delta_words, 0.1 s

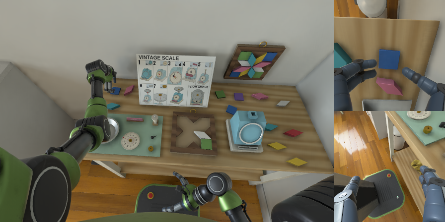R 20 770 51, -62 75 23, 37 2 93, 126, tips 0 -75 146, 12 74 147, -12 74 147. L -337 775 645, 0 100 1, 12 -1 99, 48, tips 0 33 130, 12 -32 131, -12 -32 131. Base. Camera 1621, 0 86 51, 100 0 0

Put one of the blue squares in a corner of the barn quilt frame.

R right 0 L right 1 down 3 away 1 tipaway 0 open 1t500500500i500500500m500500500 B500500500
